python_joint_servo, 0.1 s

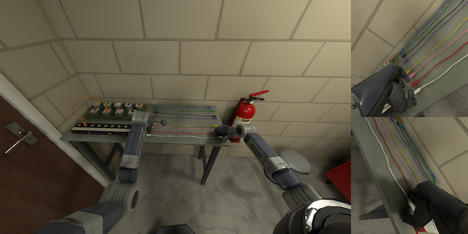R joints 61 51 -75 72 54 -51 -21, 591 -347 -4, 9 -11 -99, 93 37 4, 9, tips 17 30 106, 18 64 108, 7 43 74, -10 41 66, -21 39 60. L joints -13 40 1 74 -10 -76 1, 637 109 74, 5 13 -99, -99 13 -4, 10, tips 18 -29 106, 18 -65 108, 6 -43 74, -10 -40 66, -21 -39 60. Torso joints 607. Base. Camera 118 -8 626, 75 -6 -66, -8 -100 0
right.servo_j([1.071, 0.894, -1.301, 1.262, 0.947, -0.886, -0.368])
right.gripper.move(0.009)
right.move_thumb(0.017, 0.030, 0.106)
right.move_index(0.018, 0.064, 0.108)
right.move_middle(0.007, 0.043, 0.074)
right.move_ring(-0.010, 0.041, 0.066)
right.move_little(-0.021, 0.039, 0.060)
left.servo_j([-0.235, 0.703, 0.023, 1.295, -0.180, -1.320, 0.016])
left.gripper.move(0.010)
left.move_thumb(0.018, -0.029, 0.106)
left.move_index(0.018, -0.065, 0.108)
left.move_middle(0.006, -0.043, 0.074)
left.move_ring(-0.010, -0.040, 0.066)
left.move_little(-0.021, -0.039, 0.060)
torso.move(0.607)
base.move(0.000, 0.000, 0.000)

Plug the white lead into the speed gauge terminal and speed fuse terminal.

right.servo_j([1.097, 0.857, -1.326, 1.338, 0.754, -0.906, -0.119])
right.gripper.move(0.004)
right.move_thumb(0.018, 0.033, 0.106)
right.move_index(0.018, 0.060, 0.108)
right.move_middle(0.007, 0.044, 0.075)
right.move_little(-0.021, 0.039, 0.059)
left.move_index(0.017, -0.066, 0.108)
left.move_ring(-0.010, -0.040, 0.065)
left.move_little(-0.022, -0.040, 0.059)
